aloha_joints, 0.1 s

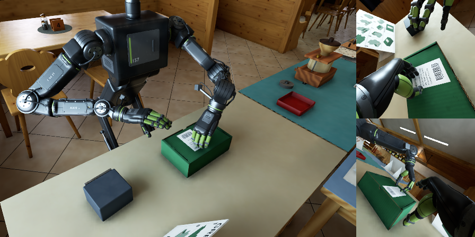R joints -13 54 -19 137 3 -16 41, 392 -133 919, 58 43 -69, 56 40 72, 96, tips 15 -13 123, 21 105 124, 4 106 126, -13 107 122, -28 104 102. L joints 59 15 -54 80 69 -83 -26, 503 -4 880, -7 12 -99, -21 97 13, 31, tips 15 -23 124, 21 -69 126, 4 -70 125, -13 -71 122, -28 -73 109. Torso joints 399. Base. Camera 951 -542 1517, -58 53 -62, 64 77 6
[1.029, 0.253, -0.935, 1.396, 1.204, -1.441, -0.450, 0.33, 0.015, -0.023, 0.124, 0.021, -0.069, 0.126, 0.004, -0.070, 0.125, -0.013, -0.071, 0.122, -0.028, -0.073, 0.109, -0.219, 0.946, -0.337, 2.386, 0.044, -0.284, 0.711, 1.00, 0.015, -0.013, 0.123, 0.021, 0.105, 0.124, 0.004, 0.106, 0.126, -0.013, 0.107, 0.122, -0.028, 0.104, 0.102, 0.399, 0.000, 0.000, 0.000]

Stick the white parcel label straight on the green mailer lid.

[1.024, 0.280, -0.928, 1.505, 1.205, -1.478, -0.373, 0.33, 0.015, -0.023, 0.125, 0.020, -0.071, 0.125, 0.004, -0.070, 0.125, -0.013, -0.071, 0.122, -0.028, -0.073, 0.109, -0.221, 0.946, -0.335, 2.388, 0.042, -0.285, 0.710, 1.00, 0.015, -0.013, 0.123, 0.021, 0.105, 0.125, 0.004, 0.107, 0.125, -0.013, 0.106, 0.122, -0.027, 0.104, 0.102, 0.399, 0.000, 0.000, 0.000]
